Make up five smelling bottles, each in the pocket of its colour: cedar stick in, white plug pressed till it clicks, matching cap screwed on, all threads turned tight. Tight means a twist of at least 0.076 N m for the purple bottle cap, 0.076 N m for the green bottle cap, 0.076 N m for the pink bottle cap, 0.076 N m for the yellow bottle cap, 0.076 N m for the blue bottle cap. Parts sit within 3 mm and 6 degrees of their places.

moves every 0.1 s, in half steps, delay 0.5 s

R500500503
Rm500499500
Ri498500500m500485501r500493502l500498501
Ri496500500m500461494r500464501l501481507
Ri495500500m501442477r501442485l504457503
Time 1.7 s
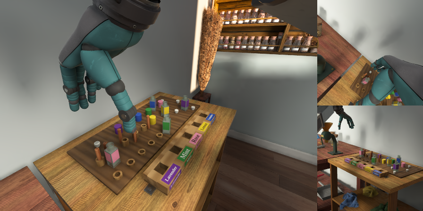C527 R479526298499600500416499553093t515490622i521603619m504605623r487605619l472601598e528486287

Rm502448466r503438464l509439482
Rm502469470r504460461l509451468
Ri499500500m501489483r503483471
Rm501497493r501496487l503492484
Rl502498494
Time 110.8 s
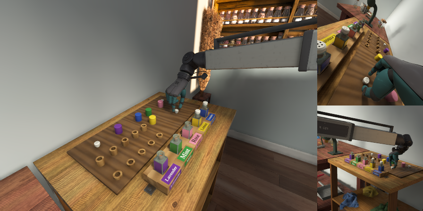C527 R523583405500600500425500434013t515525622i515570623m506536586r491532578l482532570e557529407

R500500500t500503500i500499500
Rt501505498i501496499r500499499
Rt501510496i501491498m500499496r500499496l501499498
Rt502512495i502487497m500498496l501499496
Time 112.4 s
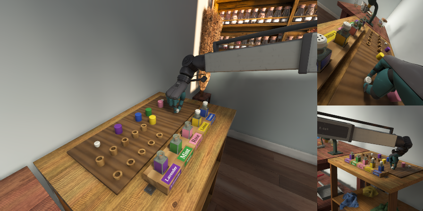C527 R523585405500600500425501434000t515531622i516560622m507532576r492529569l484530559e557529407

R503456399497468500500
R504460396497468500500
R504464396497470500500
R505470400499470498500
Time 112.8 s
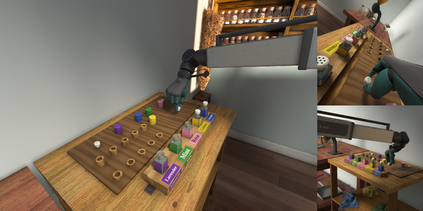C527 R524576393500600501434501425000t515531622i516560622m507531572r492529566l484531557e555521396

R506488419499476498500
R502504442497482500500
R501506470497490500500
hold
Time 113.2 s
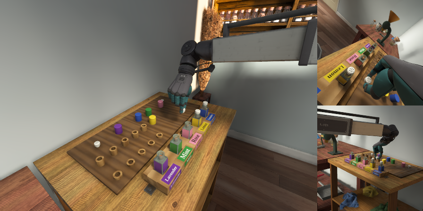C527 R525567371500600501453500412000t515531622i516560622m507532570r492529565l483531556e552513378

R498502501
hold
hold
hold
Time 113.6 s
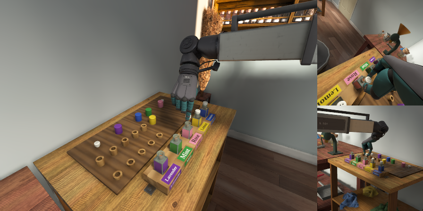C527 R526565355500600500469501405000t515531622i516560622m507532570r492529565l483531556e550512367

R501502502501500502500
R500506503503500500500
R500512503
R498514501
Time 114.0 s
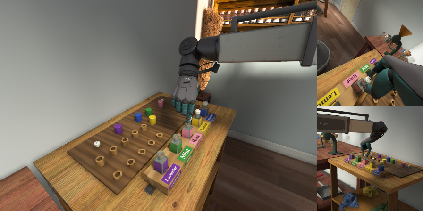C527 R526565354501600500469500405000t515531622i516560622m507532570r492529565l483531556e550512367

R500512500
R500508500
hold
hold
R500500503
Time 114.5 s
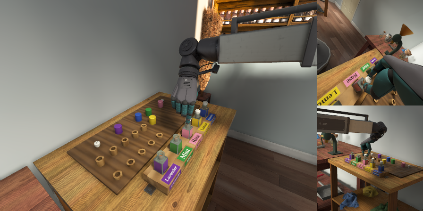C527 R526567355500600501469501405000t515531622i516560622m507532570r492529565l483531556e550514367

hold
Rt502510497i501493498
R500500500500498500500t500503499i500498499r500500499
Rt500499500i500501500r500501500
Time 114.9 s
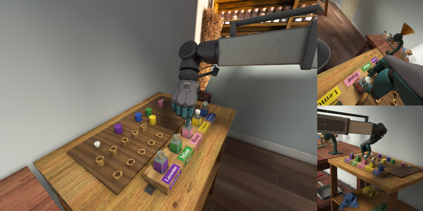C527 R526568354500600501469501405000t515531622i516560622m507532570r492529565l483531556e550514366

R500500503r499500500
Rt500499500i500501500r500500499
Ri500501500r500500499
Rt500497500i499503501
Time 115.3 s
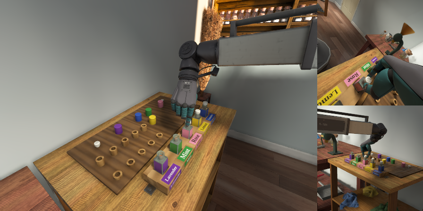C527 R526568354500600501469501405000t515531622i516560622m507532570r492529565l483531556e550514366

Rt500494500i499509501m500500503r500500503l500499504
R497484507500504500500t500491500i499511501m500501506l499500505
R496464518500510500500t500492500i499511501m500503512r499502509l499500509
R490468541500520500500t500496500i500506500l500500505
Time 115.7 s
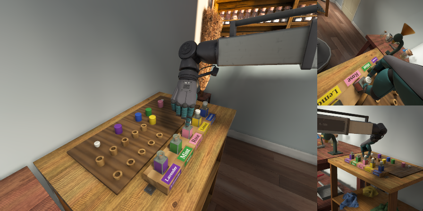C527 R526568355500600501470501405003t515529622i516562622m507532570r492529565l483531556e550514367

R485486568500530500500t500499500m500502505r500502506l500501508
R481502583500536500500m499501503r500501503l500501506
R480510586500536500500m499501503r500501503l500501506
R480514586500536500500l500501502
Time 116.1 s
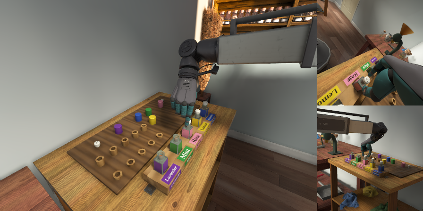C527 R525566356500600501467502405014t515522622i515571623m507532575r492529568l483531560e550513367

R480516586500538500500m500501503r500500501l500501502
R480516586501538502500
R480516586501536502500
R482516584501536502500
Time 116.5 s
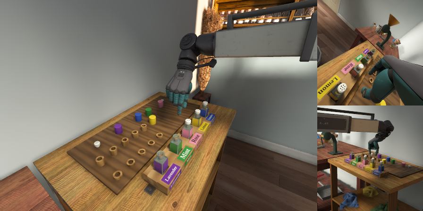C527 R522563370501600501447501415020t515520622i515574623m506535583r492531576l482532568e551510377

R482516584501538502500
R479516584501538502500
R479516584500536500500
R481518583500536500500
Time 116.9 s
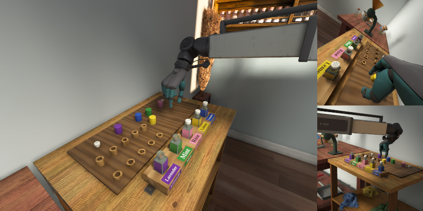C527 R518566388501600500426501433021t514520622i515575623m506536586r491532579l482532570e553513391

R481518583503538500500
R481520583503538500500
R481522583503536500500
R483530569501532502500
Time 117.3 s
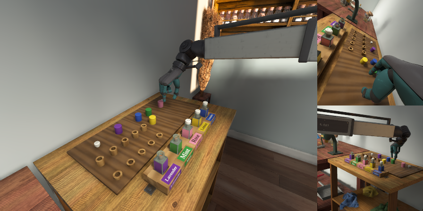C527 R513569407500600499410500456021t514520622i515575623m506536586r491532579l482532570e553516403

R487536551501526502500
R494528529503516500500
R498512511
R500502500500502500500
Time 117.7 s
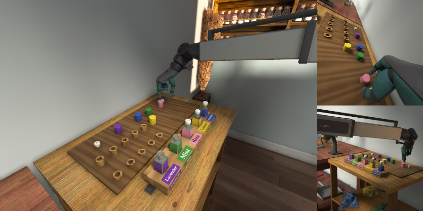C527 R509574427500600499401500486021t515520622i515575623m506536586r491532579l482532570e551520416

R500500500
Rt501501500i500499500
R500506500t501505500i500496500
R499516498i500495500
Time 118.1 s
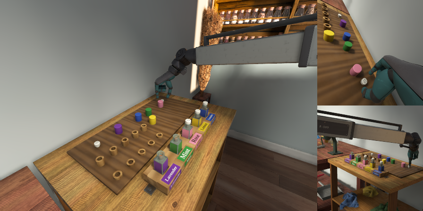C527 R507579434499600500400499498021t515520622i515575623m506536586r491532579l482532570e550525420

R497522500t500505500i500495500
R498524501t500504500i500494500
R500520500t499504500i500494500
R500514500t500504500i501494499
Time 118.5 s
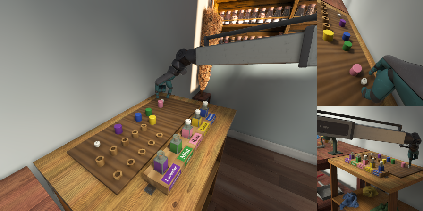C527 R507579434499600499400499499020t515520622i515574623m506536586r491532579l482532570e550525420

R500508500t500505500i501495499
Rt500505500
Rt500505500i499502501
Rt500506500
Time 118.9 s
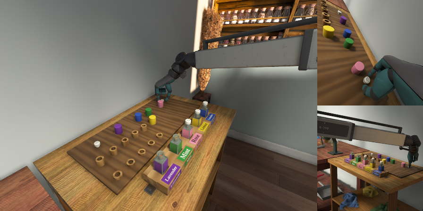C527 R507584434499600499400499499010t515527622i515566623m506536586r491532579l482532570e550530420

Rt500506499
Rt500506500i500498500
Rt500506499i501496499
Rt500503499i500498500
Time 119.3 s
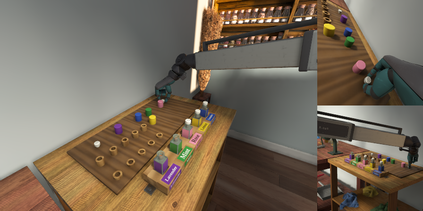C527 R507585434499600500400499499005t515529622i516562622m506536586r491532579l482532570e550531420

Rt501507497i501494499m500500498r500499497l500500499
Rt501512495i501489498m500498496r500499496l501499496
Rt502513495i502488497m500498496r500499496
Rt501512496i502488497m500498496r500499496l502499496
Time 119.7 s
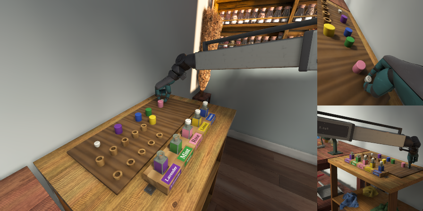C527 R507585434500600500400500499002t515533623i515565623m506536586r491532579l482532570e550531420

Ri502488497m500498496r500499496l502500496
R500490500500498500500m500499496r500499496l501500496
R500474497500494500500m500499496r500499496l501499496
R502456479500484500500m501499496r500499496l500499496
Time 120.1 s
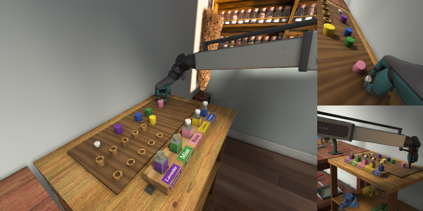C527 R507585434500600500400500499000t515534622i516564622m506535584r491531576l482532568e550531420

R502442452500474500500m501499496r500499496l500500496
R505442425500466500500m500499496r500499496
R507456407500464500500m500499496r500499496l500501498
R506470395500462500500t502512496m500500496r500500496
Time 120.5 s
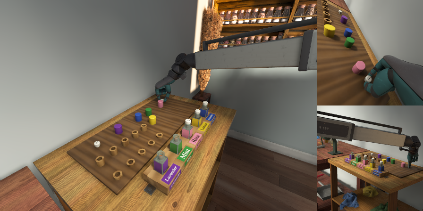C527 R507583434500600500400500497000t515535622i516563622m506533579r492530572l484531562e550528420

R506480392498460501500
R506484392497460500500
R506486392499462498500m500500498r500500497
R506486389499462498500
